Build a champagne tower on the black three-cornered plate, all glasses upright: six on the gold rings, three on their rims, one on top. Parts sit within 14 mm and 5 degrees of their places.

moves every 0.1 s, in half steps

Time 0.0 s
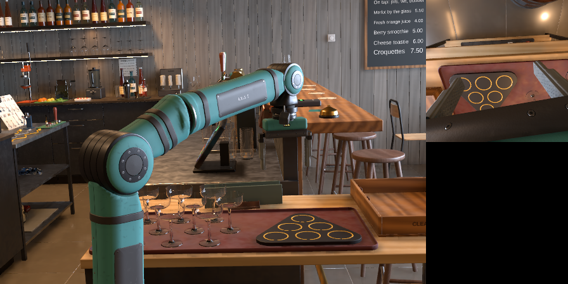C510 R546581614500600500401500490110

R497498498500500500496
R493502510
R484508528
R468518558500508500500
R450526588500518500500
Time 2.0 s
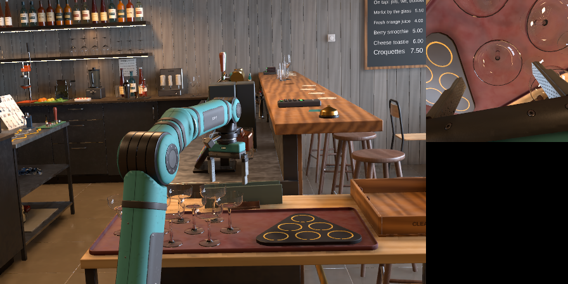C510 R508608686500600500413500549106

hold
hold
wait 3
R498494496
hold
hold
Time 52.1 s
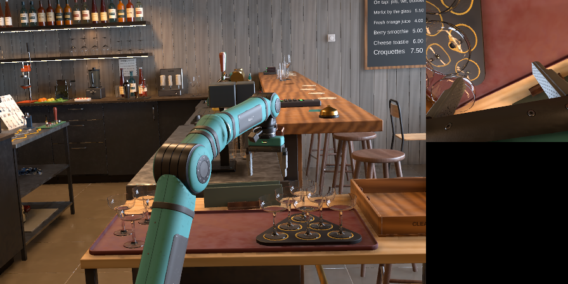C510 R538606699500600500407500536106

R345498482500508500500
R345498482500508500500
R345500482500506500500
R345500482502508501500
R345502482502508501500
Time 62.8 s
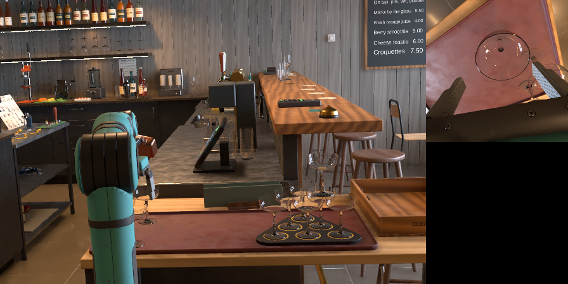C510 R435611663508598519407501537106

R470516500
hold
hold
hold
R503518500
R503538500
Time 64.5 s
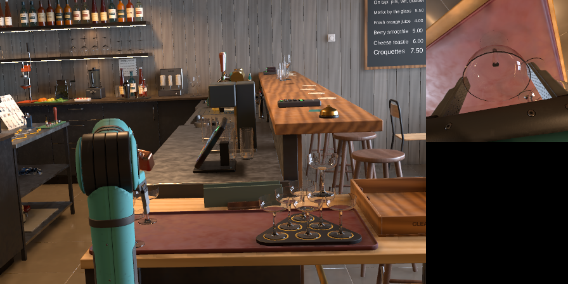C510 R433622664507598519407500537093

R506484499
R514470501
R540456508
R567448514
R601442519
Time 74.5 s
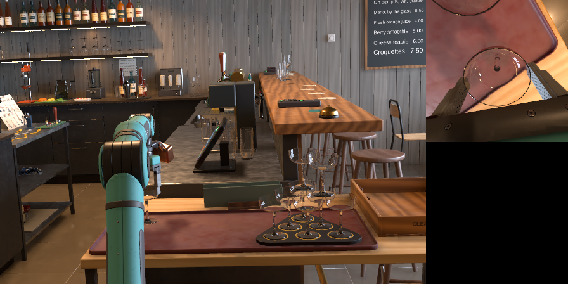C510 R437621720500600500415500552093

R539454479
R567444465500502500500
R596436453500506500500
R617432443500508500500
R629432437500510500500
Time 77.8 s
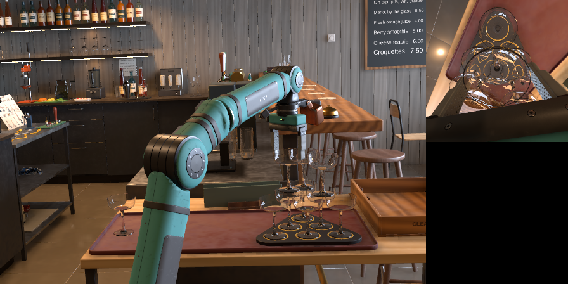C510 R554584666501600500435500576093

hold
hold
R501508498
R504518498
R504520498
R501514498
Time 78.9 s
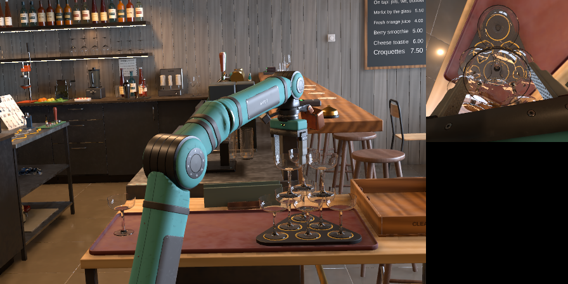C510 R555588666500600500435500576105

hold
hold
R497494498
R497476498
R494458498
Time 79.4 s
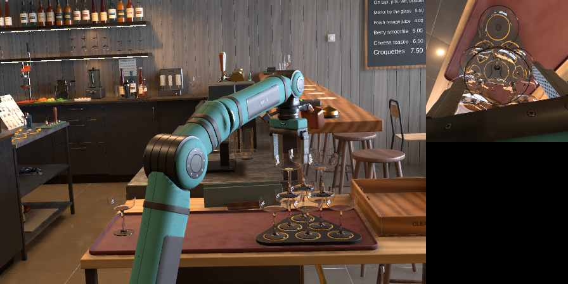C510 R555587666500600500435500576106

R482450501
R459452504
R420458512501498498500
R384466520504498498500
R358482525506496495500
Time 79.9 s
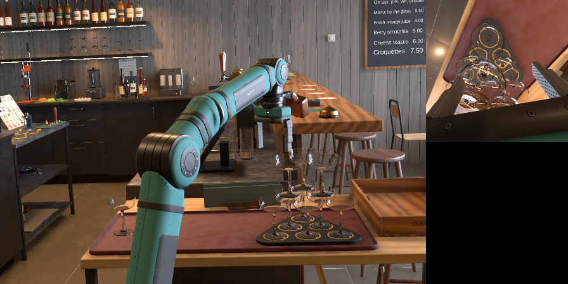C510 R541578669501600501434500575106

R348498527508496493500
R345514528509496492500
R347526529510496490500
R348532527512496491500
R348536527512494491500
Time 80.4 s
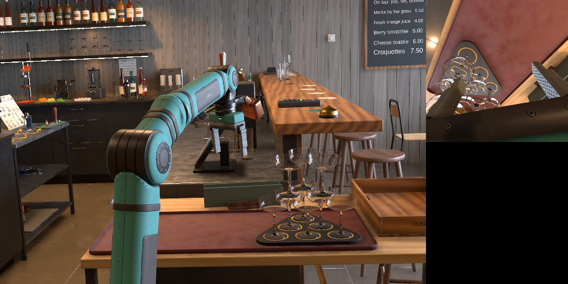C510 R507583676508599508432500573106

R348538527510494493500
R347540529509494492500
R347542529509496492500
R348542527512496491500
R350542528510496493500
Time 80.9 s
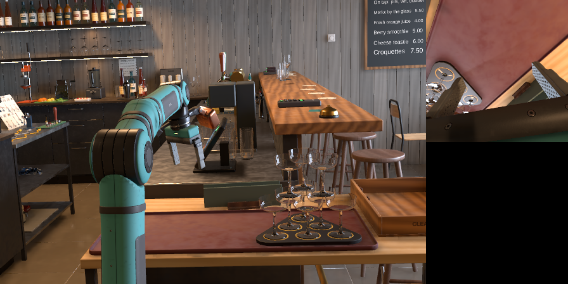C510 R474592682515598515429500570106

R350544528510494493500
R350546528509494492500
R350546528510494493500
R353548528510496493500
R355550528510496493500
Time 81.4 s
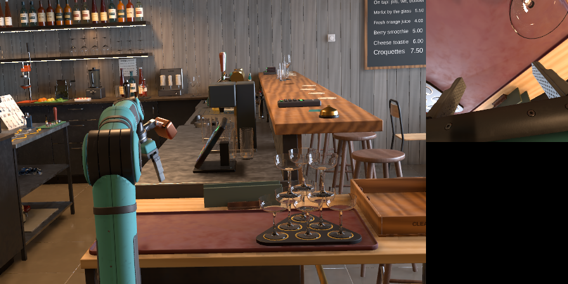C510 R442603689521595523426500568106

R368548525506496495500
R386544521
R416536514501498498500
R443530509
R472516504
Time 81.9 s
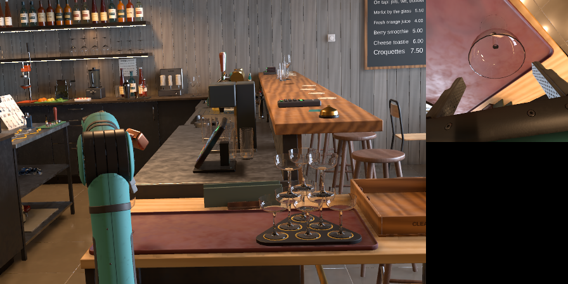C510 R421612693523594525425501566106

R489508501
hold
R501498498
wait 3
R504498498
hold
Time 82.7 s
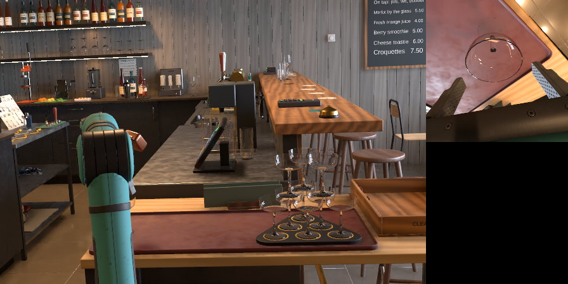C510 R420612694523594525425500566106

R504498498
hold
hold
R502518497
R502538497
R502550497
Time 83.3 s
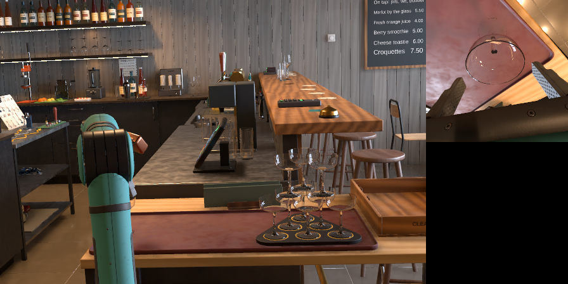C510 R421615693523594525425500566106

R501544498
R501526498
R501510498
hold
hold
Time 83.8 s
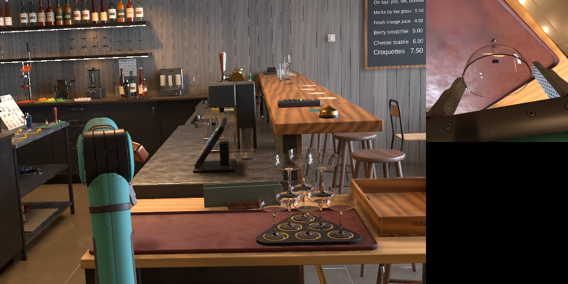C510 R421621694523594525425500566106

hold
R501498498502500501481
hold
hold
hold
R504490498
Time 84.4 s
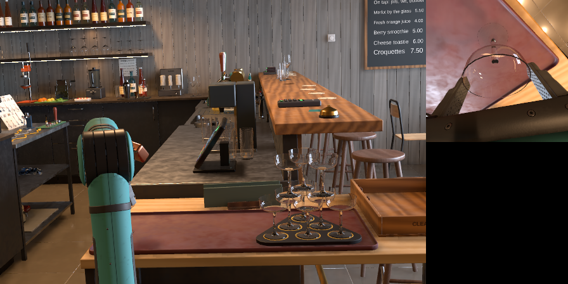C510 R421622694522594526425500566093

R510474497500500500493
R529454495500500500504
R557434491
R588420487
R613410484
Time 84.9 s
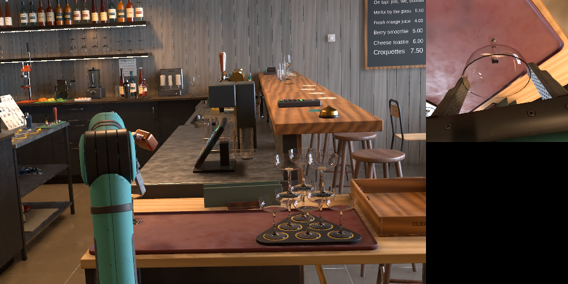C510 R432610692522594526425500566093

R626406481
R633406481
R633408481
R634408479
R636408481
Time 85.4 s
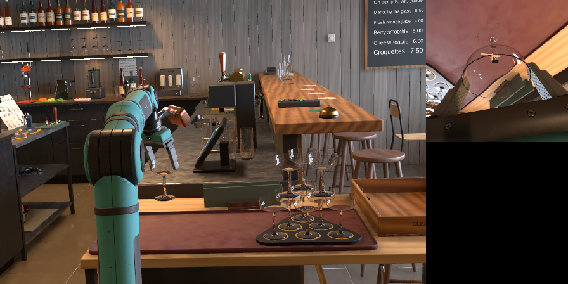C510 R461590688522594526425499566093

R636408481
R636410481
R636412481
R637414479
R637414479
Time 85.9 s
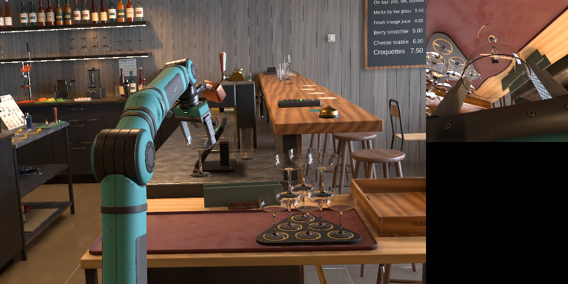C510 R491571684522594526425499566093

R640418479
R641422480
R644428479
R645432478
R648442478
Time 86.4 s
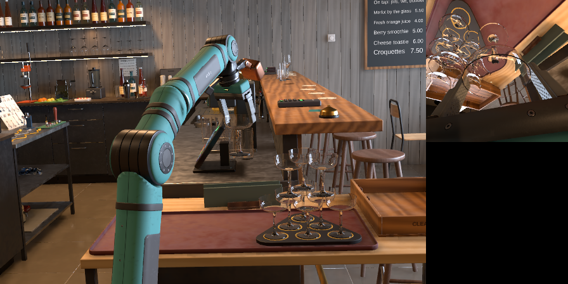C510 R523556680522594526425499566093

R652452476
R654466477
R655480475
R647494476
R633506478
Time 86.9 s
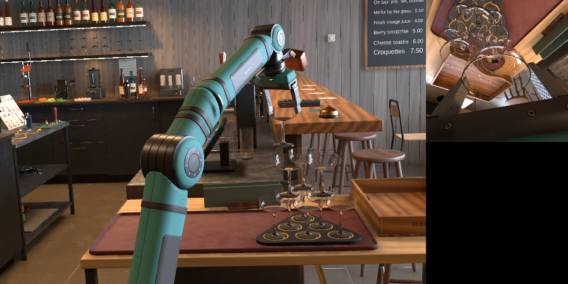C510 R556551675522594526425499566093

R606514480
R574518486
R543514490
R519506495
hold
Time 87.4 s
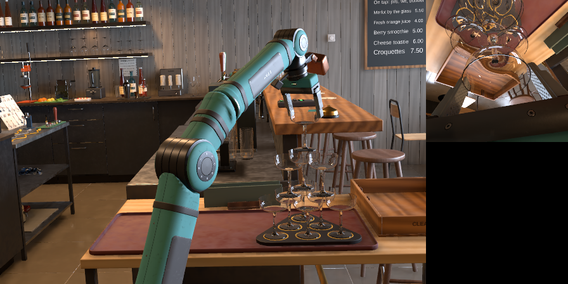C510 R570554673522594526425500566093

hold
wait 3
R495496496
R494496495
hold
hold
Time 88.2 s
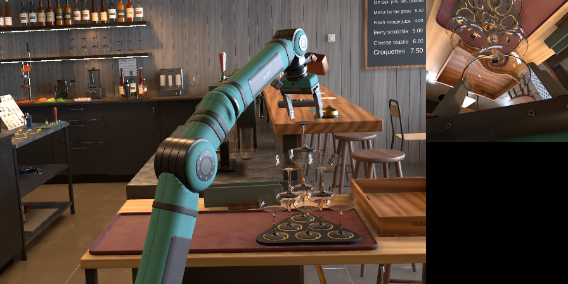C510 R569554673522594526425500566093

hold
R498504499
R497512500
R497516500
R497514498
hold
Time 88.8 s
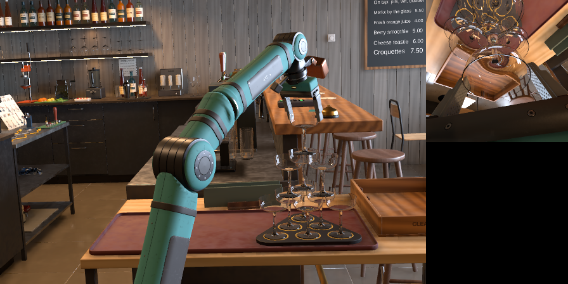C510 R569557673522594526425500566093

hold
hold
R498498499
hold
R498498499500502500513
hold
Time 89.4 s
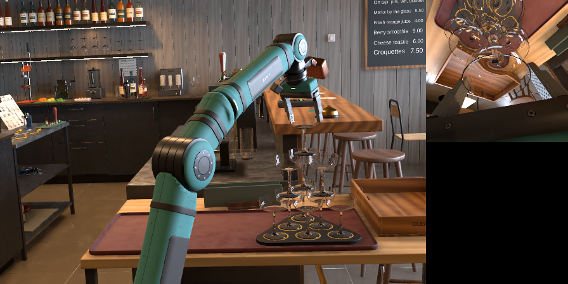C510 R569558673523594525425500567103

hold
hold
R497494498
R498480496
R498464496
R495452494
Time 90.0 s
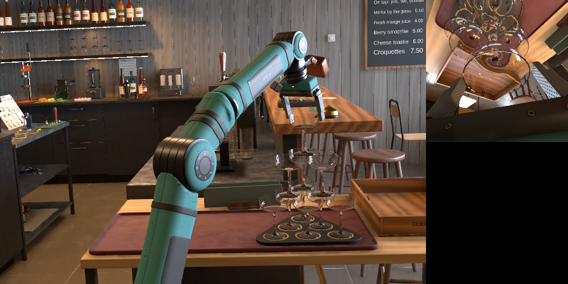C510 R569555673523594525426500567106

R488448486
R471450465
R454454442
R435462417
R426468403
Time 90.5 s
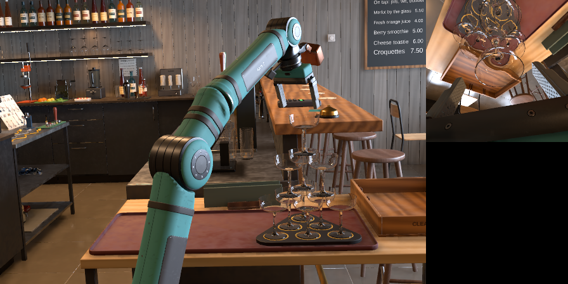C510 R563546665523594525426500567106

R428478407
R436484419
R451492439
R466494456
R479496474
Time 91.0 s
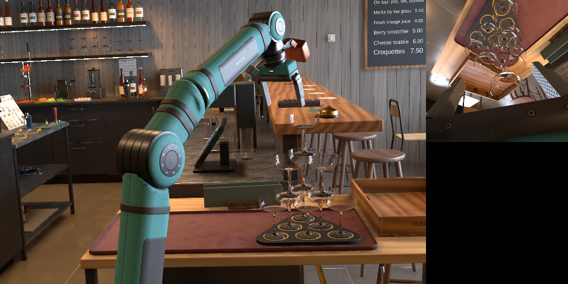C510 R550543649523594526426500567106

hold
hold
hold
hold
hold
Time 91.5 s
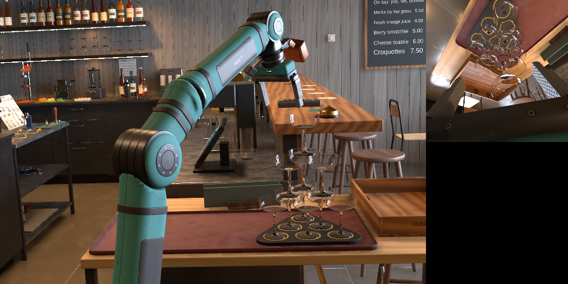C510 R549543648523594525426500567106

hold
hold
hold
hold
hold
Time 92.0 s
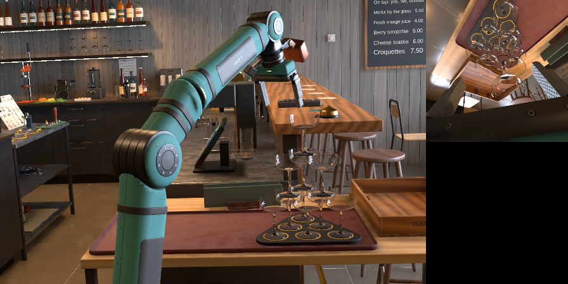C510 R549543648523594525426500567106

done
